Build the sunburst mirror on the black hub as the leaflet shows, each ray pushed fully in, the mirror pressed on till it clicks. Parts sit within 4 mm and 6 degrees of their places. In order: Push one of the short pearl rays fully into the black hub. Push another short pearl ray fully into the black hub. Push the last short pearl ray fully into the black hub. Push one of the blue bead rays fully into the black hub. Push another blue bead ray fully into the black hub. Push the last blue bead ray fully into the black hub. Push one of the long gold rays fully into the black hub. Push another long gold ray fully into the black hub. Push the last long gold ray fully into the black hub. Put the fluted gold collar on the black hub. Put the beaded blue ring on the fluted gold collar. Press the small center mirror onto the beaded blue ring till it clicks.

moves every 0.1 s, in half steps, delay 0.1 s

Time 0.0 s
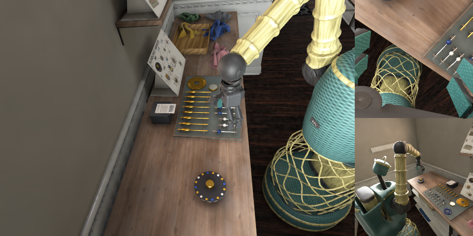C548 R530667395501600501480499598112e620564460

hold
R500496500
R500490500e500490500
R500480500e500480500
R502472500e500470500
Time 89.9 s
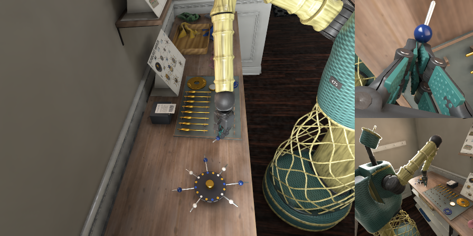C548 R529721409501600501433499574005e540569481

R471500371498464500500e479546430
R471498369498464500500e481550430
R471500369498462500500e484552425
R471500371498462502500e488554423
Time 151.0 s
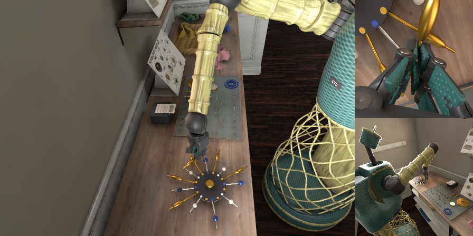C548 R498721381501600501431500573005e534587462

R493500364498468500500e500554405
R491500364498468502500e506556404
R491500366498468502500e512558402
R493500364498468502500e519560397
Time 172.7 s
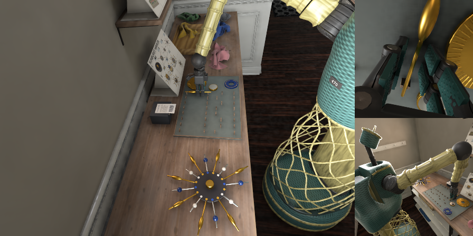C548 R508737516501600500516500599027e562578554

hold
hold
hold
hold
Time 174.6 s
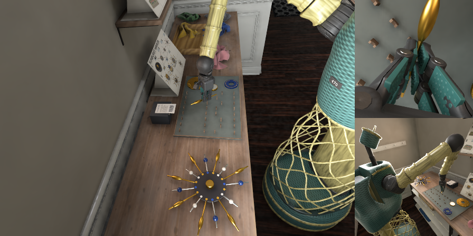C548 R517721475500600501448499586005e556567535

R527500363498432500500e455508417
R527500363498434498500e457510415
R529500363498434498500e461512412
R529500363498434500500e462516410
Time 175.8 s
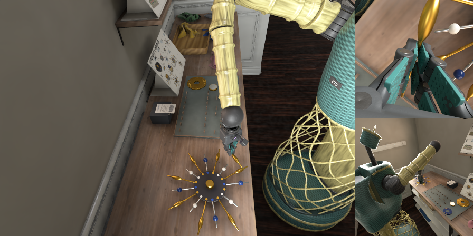C548 R535721385500600501414501450005e535580471

R527500365498434500500e494540408
R527502367498434500500e498546407
R524508376498438500500e502546409
R522516386498446500500e505550415
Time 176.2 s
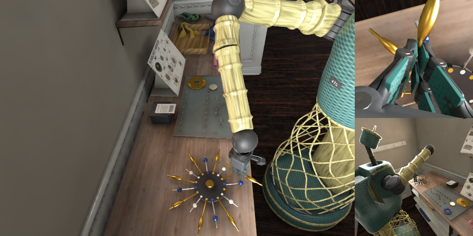C548 R540722356501600501448501414005e535590450

R516534417498460500500e504552433
R508550451498474502500e500550454
R497550480498488502500
R492544499
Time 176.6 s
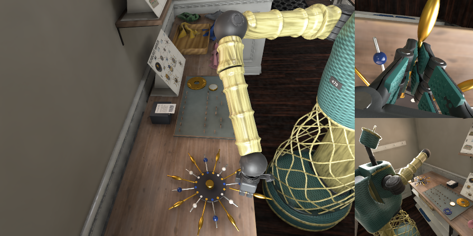C548 R543731343500600501468501405005e535601438

R490528503
R492512503
R494502503
R498500502
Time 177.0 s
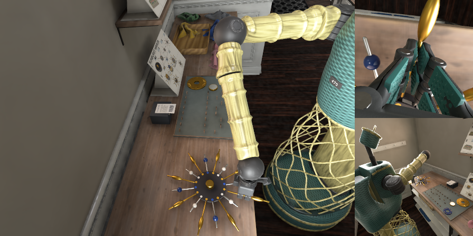C548 R541735344500600501468501405005e535603438

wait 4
R500500502
hold
hold
hold
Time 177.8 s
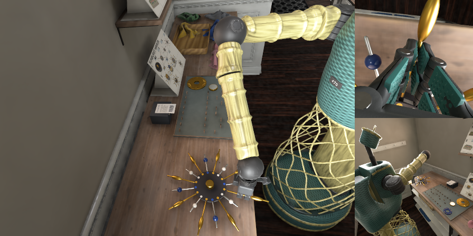C548 R541735344500600501468501405005e535603438

R498500500
R496500502
R489500505
R479500507
R471500510
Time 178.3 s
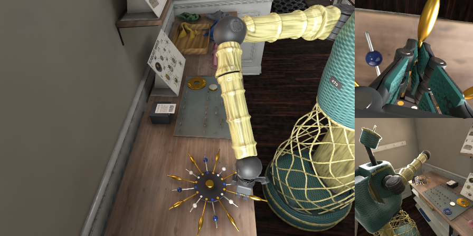C548 R538735345500600501468501405005e534603439

R469500510e492512519
R471500510
R477500509
R487500506
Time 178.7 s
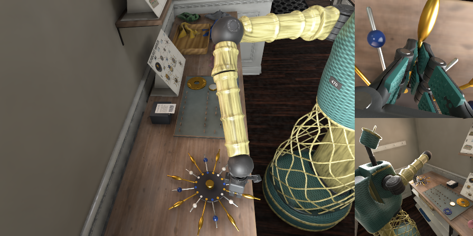C548 R532735347500600501468501405005e533605443

R494500501
R496500501
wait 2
R496500501500500500516
hold
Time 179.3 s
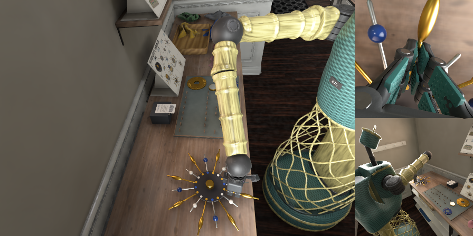C548 R532735347500600501468501405005e533605443

hold
hold
R502494500
R500486500
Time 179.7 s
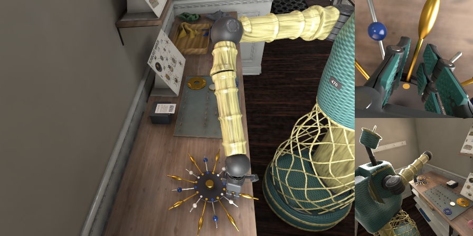C548 R531735348500600501468501405022e533605443

R500470500
R500448502
R498440516500506498500e500462532
R497450537500516498500e496464549
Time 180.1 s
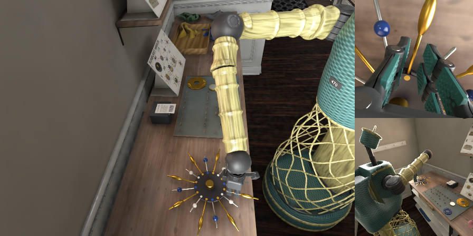C548 R531726348500600500467500406022e533598447

R488470564500530498500e495466559
R484488593500544498500e494466579
R481498615498552496540
R478500626498556496540
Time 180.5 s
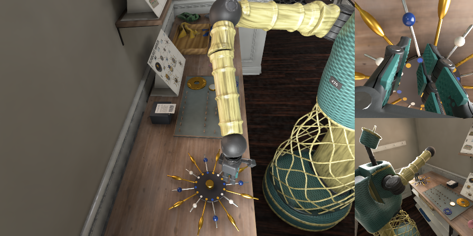C548 R528721365501600499443500418022e532590464

R478500628498558496536e505466604
R478500630498560498500e508472608
R478500628500558498500e513472605
R476498630498558496500e519472604
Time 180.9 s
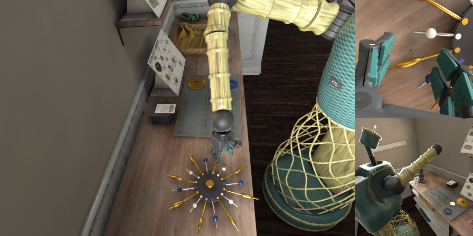C548 R524721393502600496413499450063e534583487

R478500630498560498500e523476604
R478500628498558498500e527476601
R478500628498558498500e531480599
R476498628498558500500e537480596
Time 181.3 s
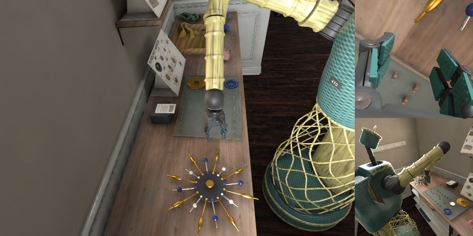C548 R519721422501600492400500494063e540578511

R476500630498558500500e540482594
R478500630498558500500e544486591
R478500630498560500500e548486591
R478498628498558502500e549490582
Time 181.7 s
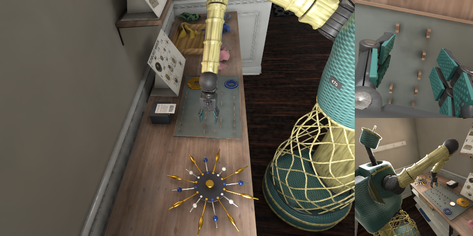C548 R514721447497599490406500533063e548575528

R476498628500558502500e551490580
R476498628500558502500e550494574
R476500628500558502500e551494570
R476500630501560504500e553496564
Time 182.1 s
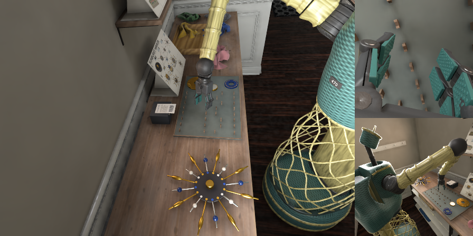C548 R509721479491599491434501575063e562574551

R478498630501558504500e552498558
R478498630500558502500e549498554
R478498626500558502500e542500545
R476498624502558504500e539502539
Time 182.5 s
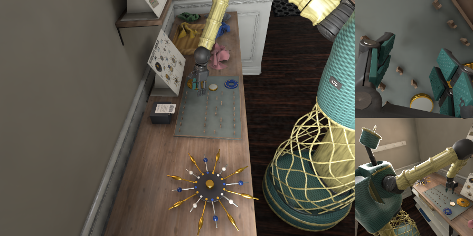C548 R504721508486599495474501596063e574574564

R478502612502552504500
R485512589502540502500
R488520560502526502500e499510504
R494530529502512502500e485514496
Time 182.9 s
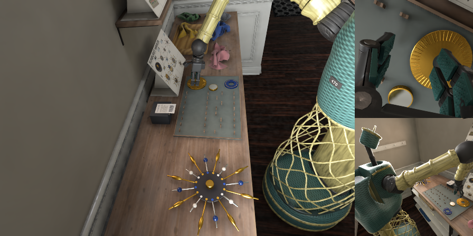C548 R500723530484599501509501600063e579577569

R497528508502504500500e481512490
R498518500502502500500e485508490
R500506498e493502495
R500500498e498500498
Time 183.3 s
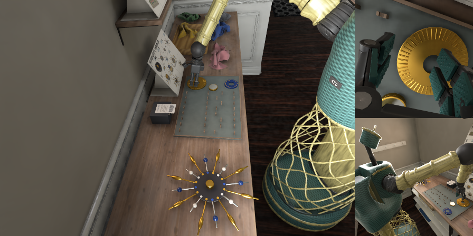C548 R499729533484599502513500599063e576579568

Re500500500
hold
hold
hold
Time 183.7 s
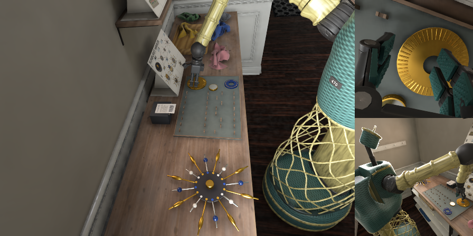C548 R499729533484599502513500599063e576579568

R502498498
hold
R502498498
hold
R500498498
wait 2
R500504500
R500514500
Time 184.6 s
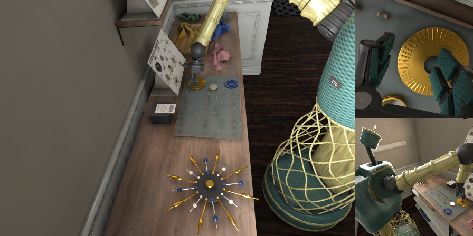C548 R499729532483599502513500599063e575579568

R500528500
R500538502e481522494
R500532502e485520496
R502518502e492512497
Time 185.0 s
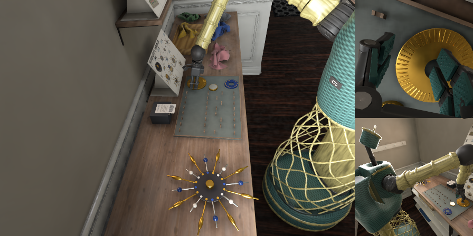C548 R499736533484599502513500599063e572583566

R502506500e496504499
Re498502500
hold
hold
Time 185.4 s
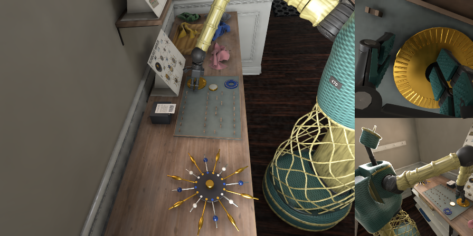C548 R499737533484599502513500599063e571583566

R500498500500500500477
hold
hold
hold
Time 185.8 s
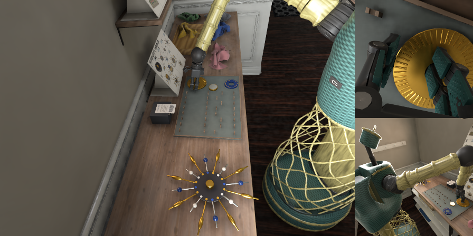C548 R499737533484599502513500599049e571583566

hold
hold
R500494498
R500482498
R502454500e526476511
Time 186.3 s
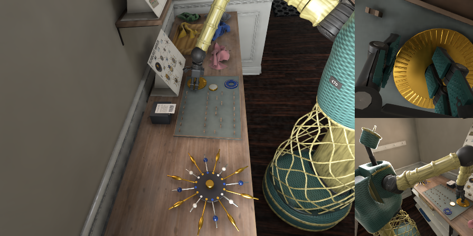C548 R499736533484599502513500599049e572582567

R503430496e536464514
R504422481e531458504
R501430462e517458490
R501456429502500500500e487464465
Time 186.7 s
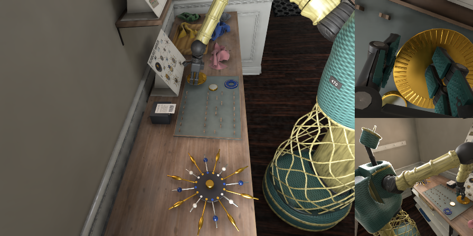C548 R499722531483599502513500599049e579573568

R499480401e458468441
R501492379e440472421
R503498369e437478413
R505500364e438482407
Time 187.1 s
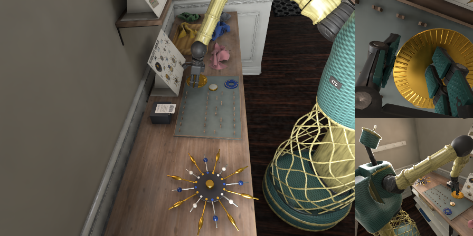C548 R499718508483599503513499599049e567567551

R503500367e442486407
R503500367e445490404
R503502367e449492400
R503500367e455494401
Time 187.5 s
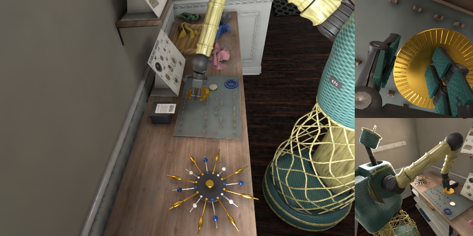C548 R500718479483599503513499599049e554564529

R503500367e457502401
R503500369e463504402
R503500369e467506399
R503500367e471508399
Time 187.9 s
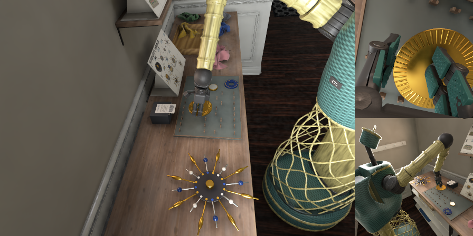C548 R501719450483598503513499599049e546565506

R503500369e473512401
R503500369e477514402
R501500369e482518404
R503502369e486522405
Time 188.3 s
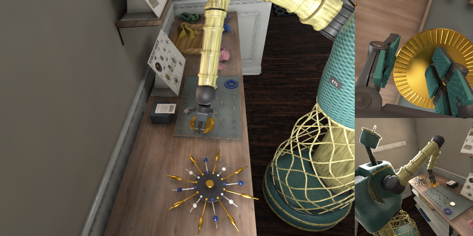C548 R501719424483598503513499599049e541567489

R503500369e490522405
R504500370e492526408
R503500369e495530410
R503502369e498534407
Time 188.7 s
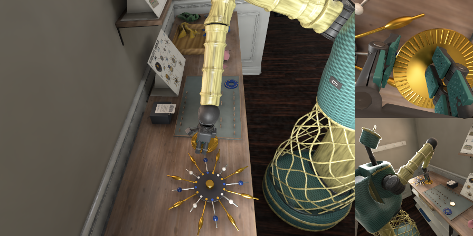C548 R502720391483599503513499599049e538574463

R501500369e502534407
R504502370e505538411
R504500374e507540414
R502500391e510534424
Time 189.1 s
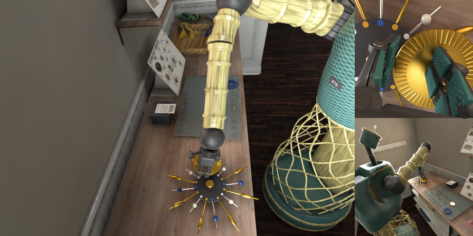C548 R502720362483599504513499599049e539583442

R501500415e508530440
R502500449
R501500476
hold
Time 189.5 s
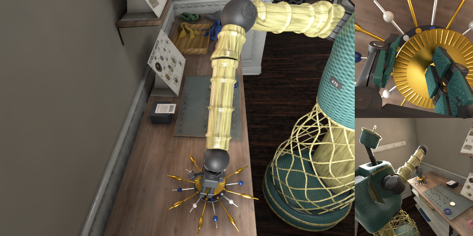C548 R503721346483598503513499599049e541588433

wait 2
R500498500
hold
R500498500
hold
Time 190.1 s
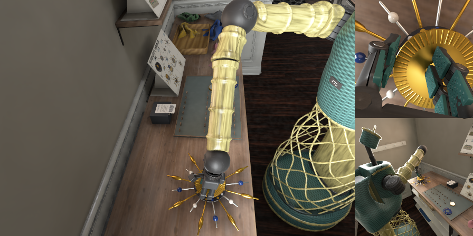C548 R503720346483598503513499599049e541588433

R498500502
hold
R500498502
hold
hold
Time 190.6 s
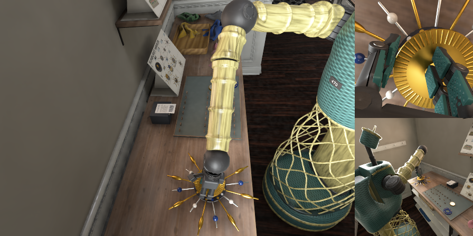C548 R502720346483598503513499599049e541588433

R500500500
R500502500
R502508500
R502512500
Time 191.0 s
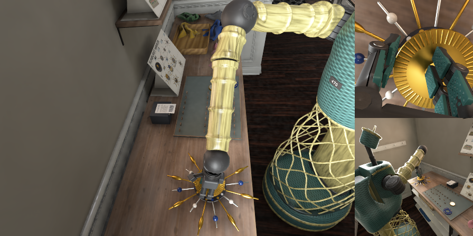C548 R502721346483598503513499599049e541588433

R500512500
R500510500
R502508500
hold
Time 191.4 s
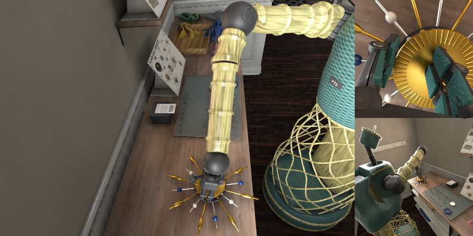C548 R502724346483598503513499599049e541590432

R500502500
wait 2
R500502500500500500514
R500502500500500500511
hold
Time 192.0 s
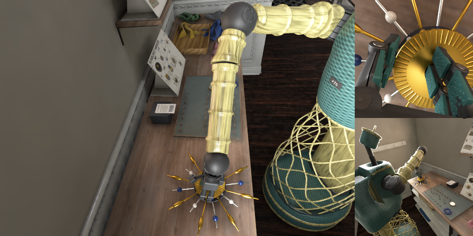C548 R502724346483599503513499599062e540590432

R502500500
R502498504498500500537
R503492510
R508486529
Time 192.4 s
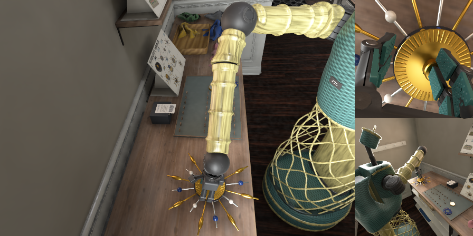C548 R503724346483599503513499599061e540590432

R517484556e497464543
R525486586e496454561
R532494609502500498500e497450571
R536498620e500448577
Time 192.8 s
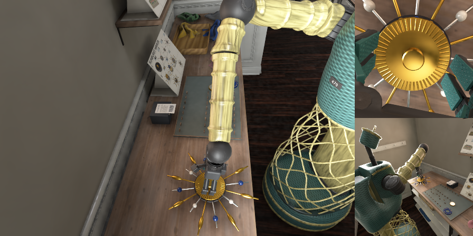C548 R507721361483598502513500599097e540579445

R538500626499500496500e504450578
R540500626e506454582
R541500628501500496500e506462582
R539500628501500494500e507464584
